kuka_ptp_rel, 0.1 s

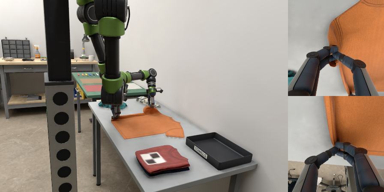R joints -66 4 85 27 -53 137, 238 229 837, 0 6 -100, 15 -99 -5, 0, tips 0 -3 140, 12 7 145, -12 6 144. L joints 13 14 79 36 -107 69, 530 264 869, 4 2 -100, -24 -97 -3, 0, tips 0 0 140, 12 -3 143, -12 -3 144. Torso joints 733. Base. Camera -172 -1111 1372, 41 87 -27, 91 -41 5

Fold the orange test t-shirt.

R: PTP_REL {A1 0.13, A2 -0.82, A3 1.04, A4 0.21, A5 0.54, A6 -0.07}
L: PTP_REL {A1 -0.77, A2 -0.55, A3 1.62, A4 0.01, A5 0.13, A6 1.06}
